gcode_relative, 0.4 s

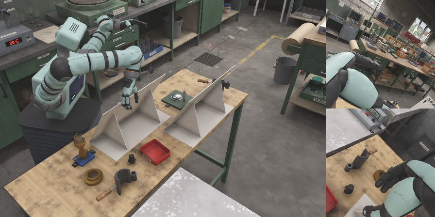R 519 -240 270, 17 4 -98, -36 -93 -10, 35, tips 13 16 105, 18 64 105, 3 64 105. L 420 296 391, 88 -43 -20, -45 -89 -6, 81, tips 13 10 103, 18 -89 104, 3 -89 105. Base. Camera 823 -1162 1000, -14 77 -62, 98 18 0

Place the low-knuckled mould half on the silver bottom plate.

T1 G91 G1 X-8.0 Y-93.7 Z-38.7 A2.4 B2.5 C-21.7 S13.7
T1 M100 (thumb) 0.5 7.8 -1.9
T1 M100 (index) 0.0 -4.9 -0.9
T1 M100 (middle) 0.0 -3.4 -0.4
